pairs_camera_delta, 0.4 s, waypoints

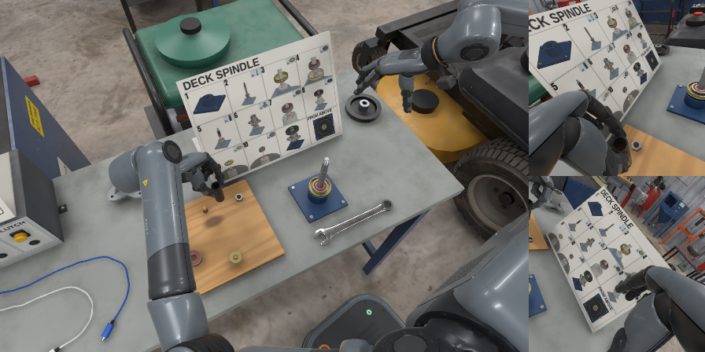R 275 -182 783, 1 52 85, -83 -47 29, 96, tips 17 -13 122, 29 106 123, 6 107 125, -18 107 121. L -117 25 804, 43 61 67, -21 78 -58, 7, tips 16 -30 123, 25 -62 124, 6 -44 67, -13 -40 59. Base. Camera 822, -1 -52 -85

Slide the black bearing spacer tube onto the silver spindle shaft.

R: position x=+0 y=+0 z=+0 | L: position x=+80 y=-38 z=-37 rotation rx=+0.2 ry=+3.9 rz=+5.7 grip=-7 thumb thumb_x=+4 thumb_y=-14 thumb_z=-4 index index_x=-1 index_y=+13 index_z=-5 middle middle_x=+0 middle_y=-1 middle_z=-4 ring ring_x=+0 ring_y=-1 ring_z=-1 | base forward=+0 left=+0 turn_left=+0.0
